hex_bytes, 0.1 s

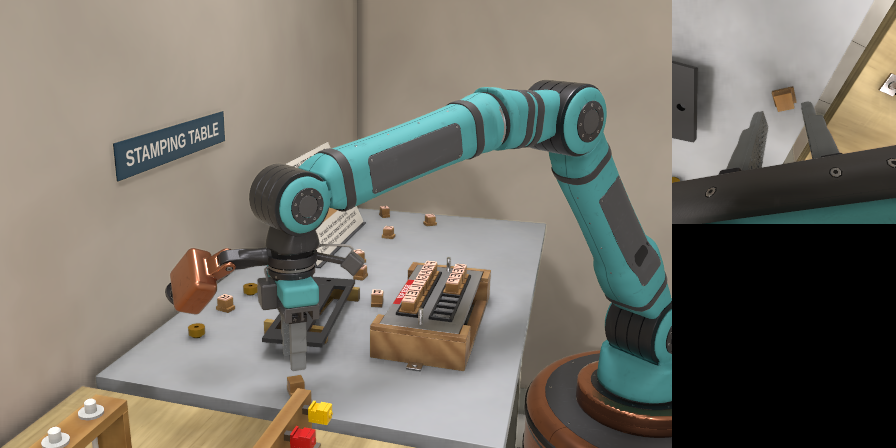R -63 464 901, 0 100 0, 29 0 -96, 37. Camera 527, 0 29 96, 100 1 0

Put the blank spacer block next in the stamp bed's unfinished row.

80080087880180280FAA7
